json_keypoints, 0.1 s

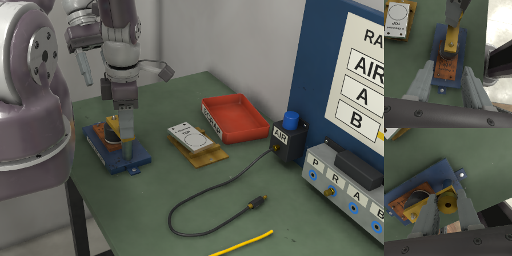R 293 116 877, 0 0 -100, -25 -97 0, 30. L 283 262 929, 6 -61 -79, -100 -8 -1, 45. Base. Camera 44 -676 1424, 38 74 -55, 90 -44 3
{"right": {"points": [292.5, 116.4, 997.4, 299.1, 140.5, 877.4, 286.4, 91.9, 877.5]}, "left": {"points": [276.8, 335.2, 1023.4, 250.9, 259.2, 928.5, 315.9, 264.3, 929.0]}, "base": [0.0, 0.0, 0.000]}

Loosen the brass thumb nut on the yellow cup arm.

{"right": {"points": [293.2, 117.5, 997.6, 290.5, 126.2, 877.5, 295.0, 106.7, 877.7]}, "left": {"points": [277.1, 335.5, 1023.2, 251.2, 259.4, 928.3, 316.2, 264.6, 928.8]}, "base": [-0.2, -0.2, 0.000]}
